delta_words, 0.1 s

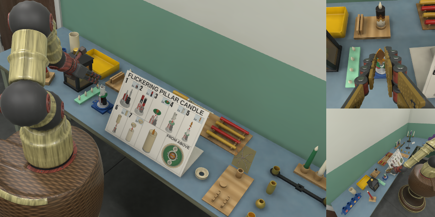R -217 978 1295, 43 71 56, 79 0 -61, 15. Base. Camera 1183, 6 66 75, 100 -9 0

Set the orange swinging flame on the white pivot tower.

R right 6 away 7 close 4 B500500500
